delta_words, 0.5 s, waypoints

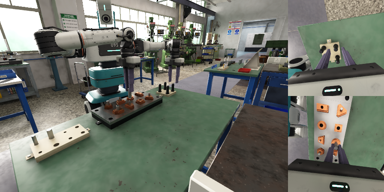R -80 220 671, -1 100 0, 73 0 -68, 17. L 215 264 986, 0 100 0, 73 0 -68, 48. Base. Camera 1184, -1 36 93, 100 2 0

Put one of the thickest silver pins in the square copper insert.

R right 53 down 17 away 54 tipright 1 close 16 L right 0 tipaway 0
